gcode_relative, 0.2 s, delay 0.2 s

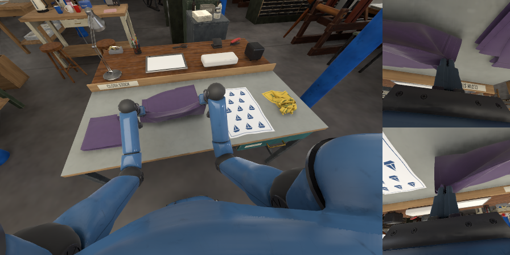R 630 -198 1052, 58 0 -81, 0 100 0, 4. L 692 195 961, 54 0 -84, 0 100 0, 3. Base. Head -11 55. Camera 101 -14 1586, 56 -11 -82, -20 -98 0

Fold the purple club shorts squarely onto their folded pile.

T1 G91 G1 X25.2 Y-0.3 Z8.8 A-0.1 B-0.7 C-0.2 S2.2
T2 G91 G1 X15.1 Y-0.1 Z5.6 A-0.2 B-0.3 C0.0 S0.8
